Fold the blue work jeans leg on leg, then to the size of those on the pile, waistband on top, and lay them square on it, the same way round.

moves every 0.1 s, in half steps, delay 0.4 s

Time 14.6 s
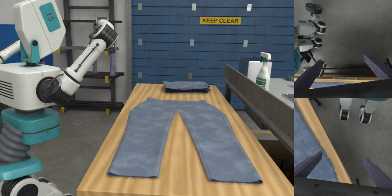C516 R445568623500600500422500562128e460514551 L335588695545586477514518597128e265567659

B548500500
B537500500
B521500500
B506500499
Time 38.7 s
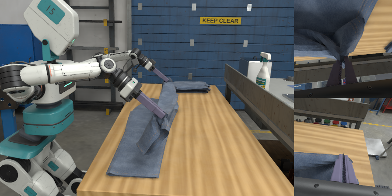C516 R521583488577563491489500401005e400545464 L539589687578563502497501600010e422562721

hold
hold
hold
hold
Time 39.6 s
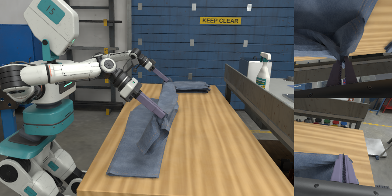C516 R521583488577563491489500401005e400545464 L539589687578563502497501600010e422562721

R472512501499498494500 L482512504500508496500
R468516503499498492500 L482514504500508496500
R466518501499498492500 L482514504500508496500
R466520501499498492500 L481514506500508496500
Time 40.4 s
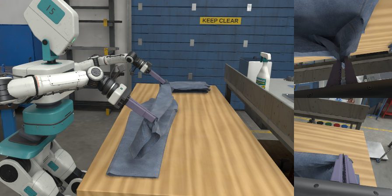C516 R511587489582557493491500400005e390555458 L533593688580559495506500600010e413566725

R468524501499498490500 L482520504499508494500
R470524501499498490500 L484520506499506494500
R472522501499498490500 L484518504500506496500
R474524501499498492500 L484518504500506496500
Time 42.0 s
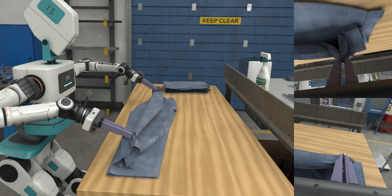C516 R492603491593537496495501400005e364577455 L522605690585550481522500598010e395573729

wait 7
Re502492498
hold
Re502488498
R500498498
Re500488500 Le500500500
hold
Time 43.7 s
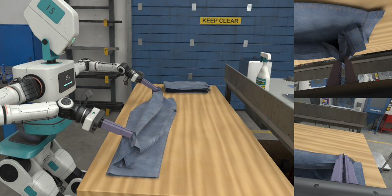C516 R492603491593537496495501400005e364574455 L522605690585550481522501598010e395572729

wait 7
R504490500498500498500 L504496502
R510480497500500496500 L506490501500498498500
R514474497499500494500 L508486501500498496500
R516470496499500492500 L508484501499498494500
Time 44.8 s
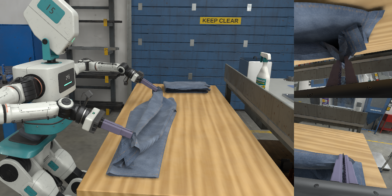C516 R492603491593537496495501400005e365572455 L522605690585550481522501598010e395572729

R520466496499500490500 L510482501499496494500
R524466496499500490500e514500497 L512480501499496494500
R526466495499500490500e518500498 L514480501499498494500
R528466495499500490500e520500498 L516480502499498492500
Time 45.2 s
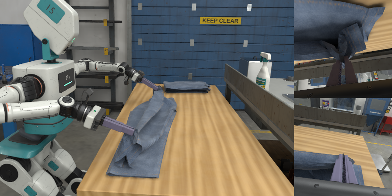C516 R494599491594535496496500400005e366572455 L524603690586548481521501598010e396572729

R529470493499502488500 L516480500499496492500
R532474495499502488500e524500500 L518480500499496492500
R534480495499500488500e524502500 L518480500499496492500
R536482496499500488500e528536501 L518482502499496492500e506500499
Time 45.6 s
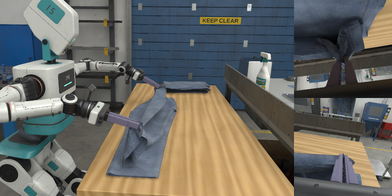C516 R499592490596528496496500400005e369572455 L526600689588544482519501598010e397572729

R534488497499500490500e528562503 L518484502499498492500e510492499
R537490492501502490500e531586507 L516486500499498492500e510492499
R546490481503504486500e532612515 L516490500499498494500e512496499
R553492470504506483500e538636522 L518490500499498494500e514500497
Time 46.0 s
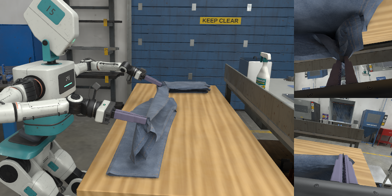C516 R506588489598520496496500400005e374572454 L530596689591539484517501599010e399572729

R558494458504508481500e541648532 L520490500499498492500
R557498450506510481500e536646539 L522488500499496492500
R549500453505510485500e534620543 L520488500499496492500
R540496478501504490500e534576537 L520490500499498492500
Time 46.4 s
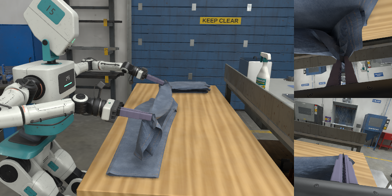C516 R511585493599517499500498400005e379576455 L534594689593534485516500599010e401571728

R536488496497502490500e535552533 L518492502499498494500
R536494496499502492500e533544531 L518496500499498494500
R532494495499500492500e531536529 L516496500
R528494497499500494500e525528524 L512496503502498496500
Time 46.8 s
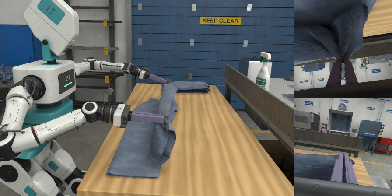C516 R522585487600507496496501400005e388601461 L538591688595529487514500599010e405570728

R520494496499502494500e520518518 L510496503
R510494497e509508509 L504498502500500498500
R502494500500500498500e502502502 L500498504
hold
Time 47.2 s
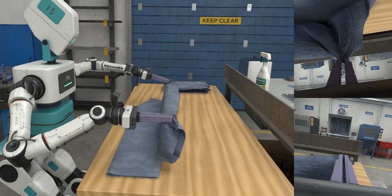C516 R530584486600502496496500400005e395610468 L542591688596526487513501599010e408570727

hold
hold
hold
hold
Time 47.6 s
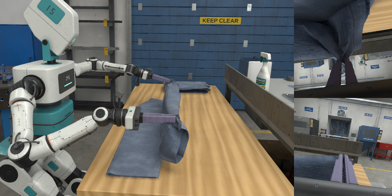C516 R532584486600500496496500400005e397613470 L543590688596524487514500599010e409570726

hold
hold
hold
hold
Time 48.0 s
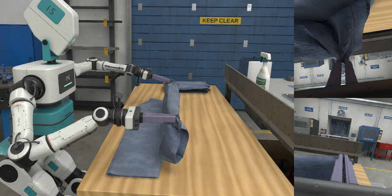C516 R532584486600500496496500400005e397613470 L543590688596524487514500599010e409570726

hold
hold
hold
hold
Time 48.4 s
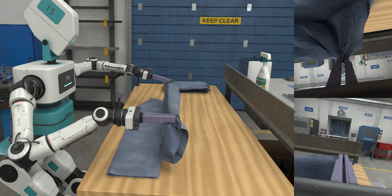C516 R532584486600500496496500400005e397613470 L543590688596524487514500599010e409570726

hold
hold
hold
hold
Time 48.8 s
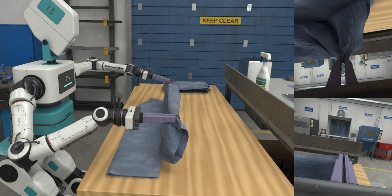C516 R532584486600500496496500400005e397613470 L543590688596524487514500599010e409570726

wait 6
R498504500e499512508 L496498504
R496514500e496526517 L492496505500500498500
R496522498500500498500e494534523 L490494505
R494522499e490538525 L490494505502500498500
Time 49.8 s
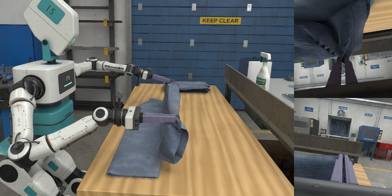C516 R532584486600500496496500400005e397613470 L543590688596524487514500599010e409570726

R492526501500500496500e489538527 L488494505502500498500
R488526501e485536528 L486496505500502498500
R486522501500502496500e483532526 L484498506500502498500
R484516502500502496500e482528522 L484500506
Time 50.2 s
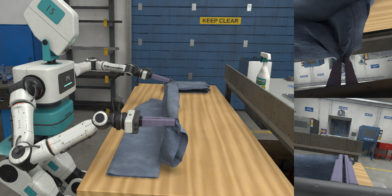C516 R531588486600500496496500400005e396618473 L542589688596523486514501599010e408570727

R482514502500500496500e482526520 L482500506500502498500
R478510504500500496500e480522516 L482500506
R474506505499500494500e476524519 L482500506
R472506503e474526525 L482502506502500500500
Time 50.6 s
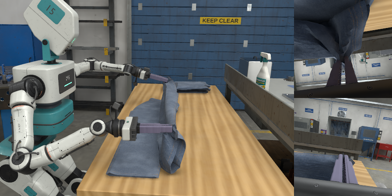C516 R529595486600498495495500400005e393625479 L539589688596522484516500599010e405571727

R468504503500500496500e472524525 L482504504502502500500
R466502505500500496500e470524525 L482506506500502500500
R464500506499500494500e470522525 L484506506
R464498506e470520525 L484506506
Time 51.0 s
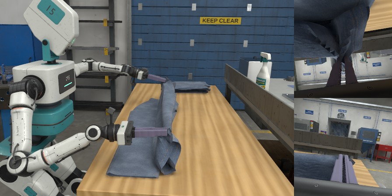C516 R524598487600495496496500400005e388631483 L535589689596521483517500598010e401572728

R466498503500500496500e472518525 L486508505500500500500
R468496505500500496500e474516523 L486508505
R472494505500500496500e476512519 L488508505
R476494504500500496500e479510514 L490506505502500500500
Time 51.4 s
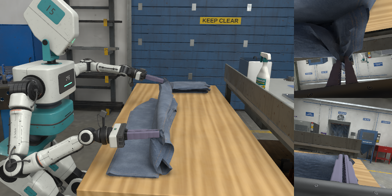C516 R516600487600492495495500400005e382636488 L532590689596521481519500598010e398572729

R484492504e489506507 L494504505
Re496502502
hold
L498500504
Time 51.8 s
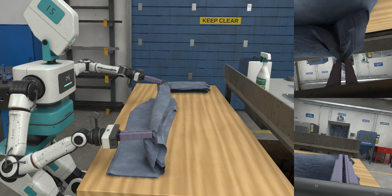C516 R510600488599491495495500400005e376639493 L530592689596521481520500598010e395573729

hold
hold
hold
hold
hold
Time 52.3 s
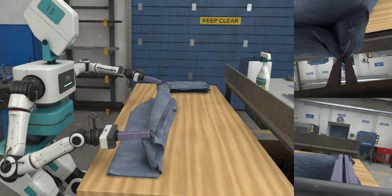C516 R509600488599490495495500400005e374640494 L529593689596521480520500598010e395573729

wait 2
R492496503 L494502505500500498500
R484498504e485506512 L486506505
R476500504500498496500e480510520 L482508506500502498500
R472500505e474510521 L481510506500502498500
R468502505500500496500e470508519 L478516504500502498500
R466502505500500496500e463504516 L476516504
R464506506500500496500e461502516 L477518506500500498500
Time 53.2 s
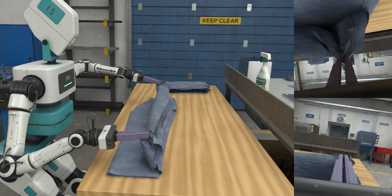C516 R507601488599490495495500400005e373640495 L528593689596520480521500598010e393574729

R464506506500500496500e459500516 L477518506500500496500
R464506506499500494500e457496510 L476522504500502496500
R464506506 L479522506
R464508506500500496500 L481522506500500498500
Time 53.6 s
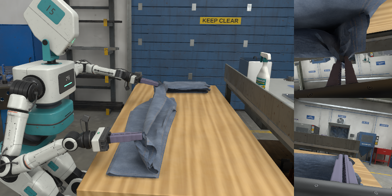C516 R501603488599488496495500400005e366642499 L524597689596519478523500597010e389575730

R466508505502500496500 L481522506500500496500
R470508505501498494500 L482520504
R474508505 L484520504500500498500
R478506504500500496500 L488518503500500498500
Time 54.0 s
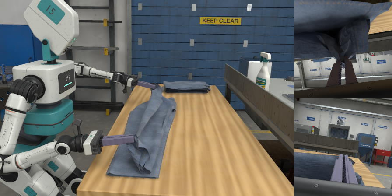C516 R493606489599486495495500400005e356641502 L519601690596517476524500597010e384579729

R482502504 L490514505
R488500503 L494508503
hold
hold
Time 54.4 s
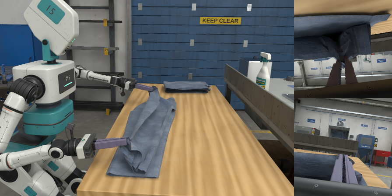C516 R486609490599484496496500400005e347637500 L515605690596515475525500597010e379585728

L500500504
hold
hold
hold
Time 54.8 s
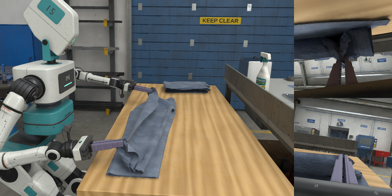C516 R484610490598483495495500400005e344636500 L514607690596514475525500597010e378588728

hold
hold
hold
hold
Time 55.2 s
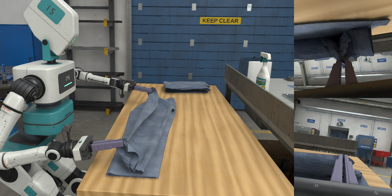C516 R484610490598483495495500400005e344636500 L514608690596514475525500597010e378588728

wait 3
R500492504500500498540 L500500504500500500540
R500492504500500498540
R500494504500498498540
R500494502502498498540
R502494504502498498540
R502496504500500500523
R500498504500500500500
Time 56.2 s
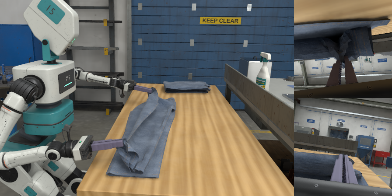C516 R484610490598483495495500400005e344636501 L514608690596514474526500597010e378587728

hold
hold
hold
R496496500 L494498501
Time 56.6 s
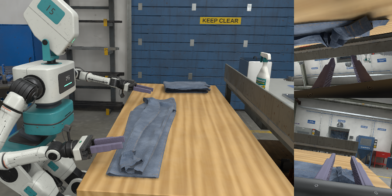C516 R484610490598483495495500400051e344636500 L514608691596514475525500597050e378588728

R490492501 L482492500
R482488502 L470488501
R476484502 L464484504
R472484503 L460482504
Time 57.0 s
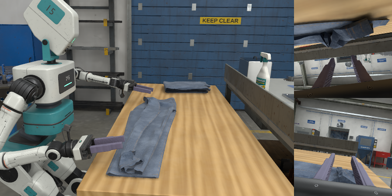C516 R484609490598482496495500400051e344636500 L514608691596514475525500597050e378588728

R472484503 L460482502
R476484502 L462484502
R480486502 L468486503
R486490501 L478490502
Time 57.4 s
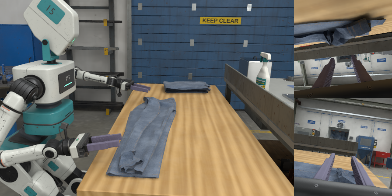C516 R480607490598482496496500400051e340634501 L508605691596514475525500597050e372585727

hold
R498500500
hold
hold
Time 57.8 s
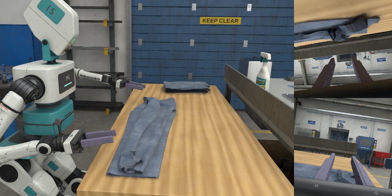C516 R475604491598483496496500400051e335631501 L500602692596514475525500597050e363581726

R528492497495502509500 L503496494511500505500
R554484495488504517500e586556511 L507492487521502510500
R561480492486504522500e604548497 L508494483523502512500
R556482492486504524500e601530482 L508494481523504512500
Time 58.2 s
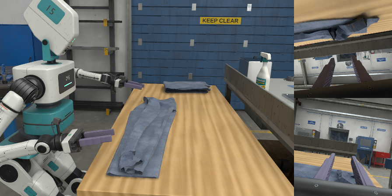C516 R474603491598482496496500400051e334631501 L499601692596514475525500597050e362581725

R550482497485504526500e595512464 L508494483524504514500
R544486498483502526500e587494451 L508494483524504514500
R536490498483500526500e579480442 L508494483524506514500
R530492501485498528500e572468436 L508494483524508514500
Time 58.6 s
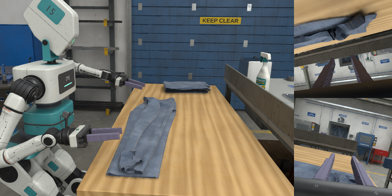C516 R483600490600492494494493400051e349639503 L500600690594523476526490596050e366569727

R526494501483498528500e566456433 L508496483522508514500
R521496504483496528497e560448434 L508496483521508512500
R517498506483494528500e558444440 L508496483521508512500
R517498508483492530500 L506496483522510514500
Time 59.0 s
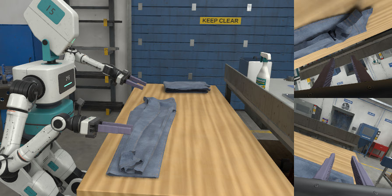C516 R493597489599510493495479402051e368639493 L502599686591536478532476592050e374550726

R515498511483492528500 L506498481522510514500
R513498511483492528500 L508498481520510514500
R513498513485490528500 L506500483520512516500
R511498511487490525500 L507500485518512514500
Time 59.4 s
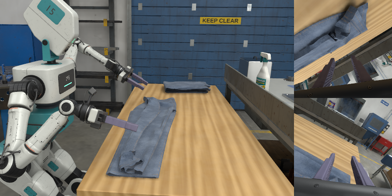C516 R497596490595530492503466406048e382628479 L504598683585549480540465585050e383532718

R505500508492494517500 L505500489511508509500
hold
R500500502500498500500
Le495506513
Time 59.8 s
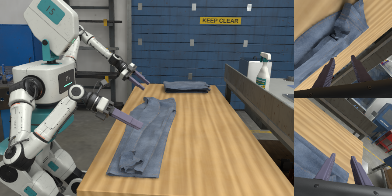C516 R501595492587548493517456412048e395615471 L505598679577561482551458575050e393513702

hold
hold
hold
Le497504506
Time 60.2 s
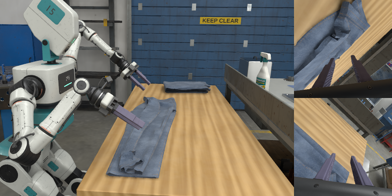C516 R501595493584554493523455414048e399611469 L506598677574565483555456571050e396508695

hold
hold
Le496502504
hold
